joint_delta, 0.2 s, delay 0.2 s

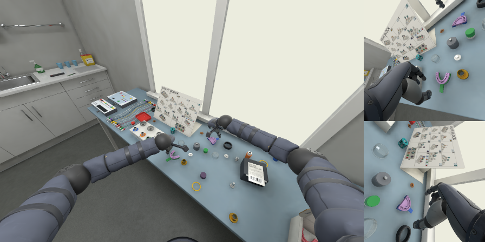R joints 59 40 -70 77 37 -52 14, 684 -285 139, 15 -36 -92, 91 41 -1, 56, tips 15 -2 125, 15 95 126, 6 43 74, -9 40 66, -22 39 59. L joints 57 19 -78 90 25 -73 51, 580 21 126, 5 16 -99, -95 32 0, 18, tips 15 -24 124, 15 -69 125, 6 -43 74, -10 -40 66, -21 -39 60. Torso joints 801. Base. Camera 135 -9 721, 76 -8 -65, -10 -99 0

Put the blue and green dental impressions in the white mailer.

R472428495353432567543499t500500500i500500500m500500500r500500500l500500500 L475426485384447524555501t500500500i500500500m500500500r500500499l500500500 B500500500
